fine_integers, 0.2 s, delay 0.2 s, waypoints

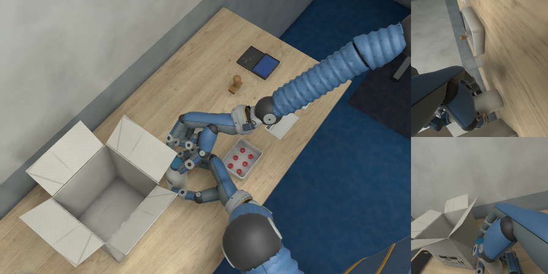R 764 -9 209, 3 78 -62, 100 -4 0, 13, tips 29 48 198, 29 101 200, 11 73 101, -18 69 90. L 759 -12 78, 82 47 -31, -50 87 0, 60, tips 27 -31 198, 37 -117 199, 7 -117 200, -22 -115 194. Camera 417 380 1329, 26 -40 -88, -80 -60 4
76435,-926,20942,-17198,-16532,-8354,1295,2941,4818,19778,2899,10146,19967,1139,7261,10091,-1848,6909,9002,75882,-1168,7819,-4880,18366,3567,6021,2745,-3104,19764,3699,-11742,19941,663,-11687,19955,-2181,-11543,19354

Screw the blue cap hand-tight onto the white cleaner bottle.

76448,-1144,20714,-20584,-13866,-9607,126,3112,7261,19072,3278,7652,19168,1132,7240,10035,-1846,6906,9010,75868,-1263,7708,-4856,18388,3568,4608,2869,-5624,19262,3697,-10309,19669,700,-10834,19759,-2161,-11250,19293
